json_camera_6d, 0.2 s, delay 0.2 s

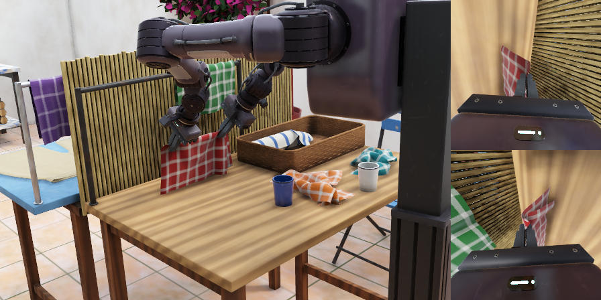R -13 -56 1673, -55 68 48, 56 73 -38, 2. L -160 -10 1546, -38 64 67, -57 -73 38, 2. Camera 583, -5 -95 -29
{"right": {"position": [-0.013, -0.056, 1.673], "rotation": [0.614, -0.060, 0.787, 0.564, 0.730, -0.385], "gripper": 0.002}, "left": {"position": [-0.160, -0.010, 1.546], "rotation": [-0.733, 0.238, -0.637, -0.566, -0.732, 0.378], "gripper": 0.002}}

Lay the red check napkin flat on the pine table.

{"right": {"position": [0.006, -0.028, 1.661], "rotation": [0.613, -0.060, 0.788, 0.564, 0.730, -0.384], "gripper": 0.000}, "left": {"position": [-0.141, 0.019, 1.535], "rotation": [-0.734, 0.238, -0.637, -0.566, -0.732, 0.379], "gripper": 0.000}}
